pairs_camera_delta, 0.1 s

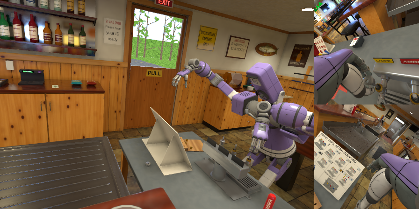R 182 -146 1358, -19 97 18, -80 -4 -60, 96, tips 15 -12 123, 21 106 124, 4 106 125, -13 107 122. L 496 229 905, -12 94 31, 39 -24 89, 23, tips 15 -25 124, 24 -63 126, 6 -64 125, -11 -43 56. Base. Camera 670, 12 -95 -30

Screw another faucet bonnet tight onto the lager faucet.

R: position x=+0 y=+0 z=+0 | L: position x=-2 y=+12 z=+4 rotation rx=+0.0 ry=+0.1 rz=-0.1 grip=-15 thumb thumb_x=+2 thumb_y=-20 thumb_z=-5 index index_x=-2 index_y=+11 index_z=-4 middle middle_x=+0 middle_y=+9 middle_z=-3 ring ring_x=+0 ring_y=+0 ring_z=+0 | base forward=+0 left=+0 turn_left=+0.0
